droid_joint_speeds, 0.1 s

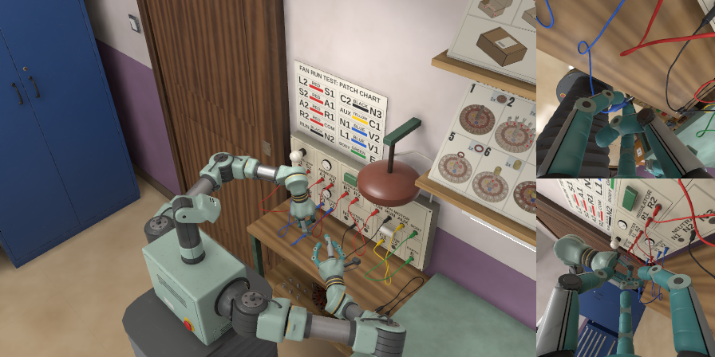R joints 79 55 -118 125 -66 -49 -23, 491 -84 215, 61 78 14, 8 11 -99, 40, tips 0 -28 147, 25 14 147, -24 14 147. L joints 92 24 -89 92 -116 96 14, 532 44 156, 4 -19 -98, 90 -41 12, 18, tips 0 -28 101, 13 -4 146, -10 -1 144. Torso joints 350. Base. Camera -453 -952 1551, 49 60 -63, 74 -67 -7

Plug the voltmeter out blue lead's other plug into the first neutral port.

[0.02, -0.33, -0.01, -0.03, 0.41, -0.19, -0.25, 0.72, 0.000, 0.000, 0.000, 0.000, 0.000, 0.000, 0.000, 0.000, 0.000, -0.08, 0.17, 0.22, 0.26, -0.33, 0.03, 1.40, 0.98, 0.000, 0.000, 0.000, 0.000, 0.000, 0.000, 0.000, 0.000, 0.000, 0.004, 0.000, 0.000, 0.00]
